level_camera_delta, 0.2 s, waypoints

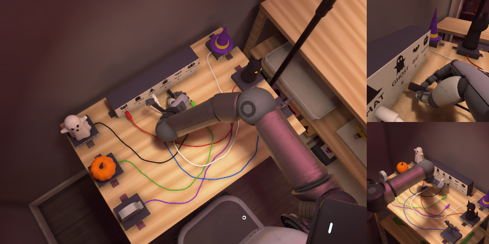R -23 1029 402, -36 76 54, 83 1 55, 3, tips 13 29 105, 13 50 106, 5 38 53, -8 36 47. Base. Camera 1064, 1 96 29, 100 -1 0

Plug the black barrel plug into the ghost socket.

R494500508500500500498t501509498i501492498m500499501r500500500 B500500500
